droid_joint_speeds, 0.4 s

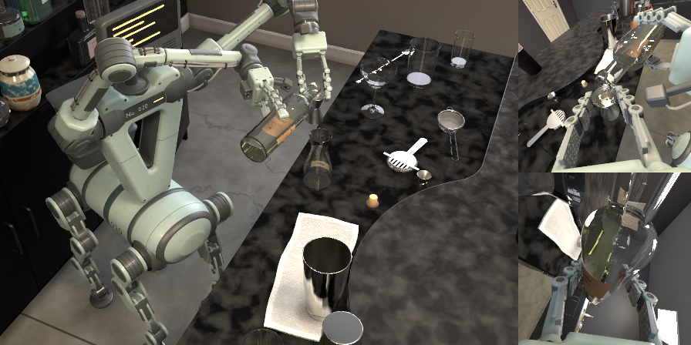R joints 146 -6 -112 91 -108 96 -162, 592 59 217, 90 -40 -17, 16 -4 99, 67. L joints -15 113 49 108 -57 54 0, 552 230 203, 67 -51 -54, -61 -80 -1, 42. Torso joints 268. Camera 1415 -815 1119, -54 53 -66, 70 71 0

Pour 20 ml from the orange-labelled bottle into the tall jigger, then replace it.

[-0.02, 0.01, 0.01, 0.01, 0.01, 0.00, 0.04, 0.50, 0.00, 0.00, 0.00, 0.00, 0.00, 0.00, 0.00, 0.72, 0.000]
